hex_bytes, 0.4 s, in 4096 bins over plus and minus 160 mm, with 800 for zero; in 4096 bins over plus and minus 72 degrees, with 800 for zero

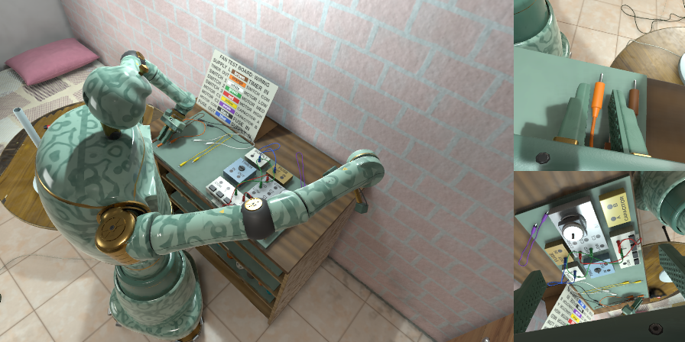R 247 770 558, -27 92 28, -73 0 -68, 110. L -363 1099 1066, -52 64 -56, -73 0 68, 20. Base. Camera 1948, 6 77 63, 100 -7 0

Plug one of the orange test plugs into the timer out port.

8008008008008008000007A47F68AD800800800D28800800800
